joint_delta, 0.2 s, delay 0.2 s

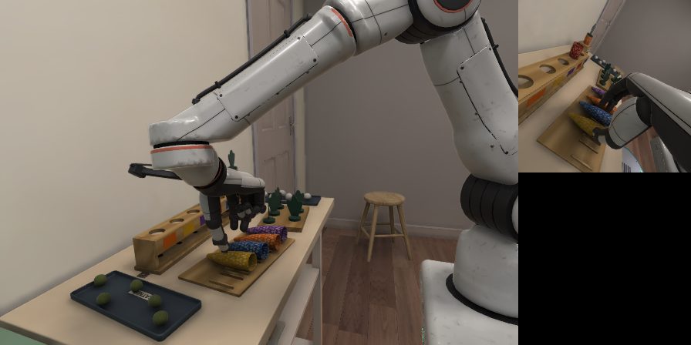R joints -32 23 100 -78 105 100, 564 97 849, 6 -24 -97, 8 -97 24, 54, tips 21 29 176, 34 104 178, 9 104 178, -14 57 94, -30 55 84. Torso joints 356. Base. Camera 227 621 1103, 44 -88 -19, -90 -44 -4

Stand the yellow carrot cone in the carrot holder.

R493472533549479589500t500500500i500500500r500500500l500501499
